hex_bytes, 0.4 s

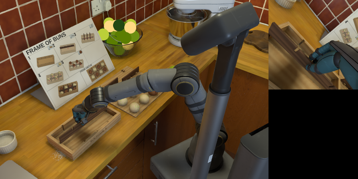R -217 861 836, -1 100 2, -79 -2 61, 1, tips 12 33 105, 20 47 105, 5 47 106. Base. Camera 927, 0 63 77, 100 0 0

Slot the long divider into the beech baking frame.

8218088707FB76A800FFF800800800800800800800800800800800800
